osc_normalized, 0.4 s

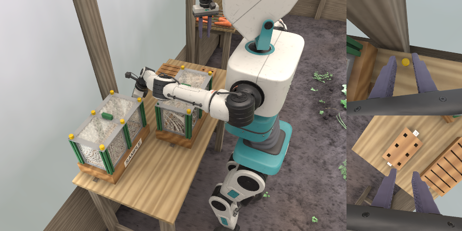R 451 -400 308, 0 0 -100, 78 62 0, 32. L 679 72 53, 46 20 -87, 40 -92 0, 32. Base. Camera -82 867 1025, 37 -61 -70, -87 -48 -4

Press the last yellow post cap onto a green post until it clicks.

[0.000, 0.000, 0.000, 0.000, 0.000, 0.000, 0.50, 0.001, -0.006, -0.145, 0.000, 0.000, 0.000, 0.50, 0.000, 0.000, 0.000]
